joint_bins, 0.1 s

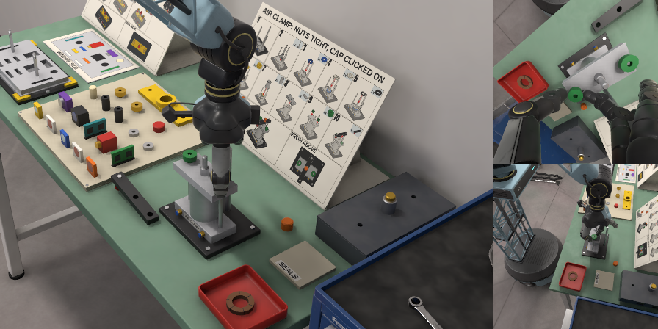R joints 56 38 42 111 -36 45 -47, 624 -244 154, 1 0 -100, 59 81 0, 27, tips 0 -27 176, 30 114 166, 0 23 178, -30 115 165. Torso joints 570. Base. Camera -7 -1116 981, 50 63 -60, 80 -60 4

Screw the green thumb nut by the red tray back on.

123 125 121 128 134 125 149 14 128 134 125 128 123 132 128 119 125 128 124 132 128 128 128 128
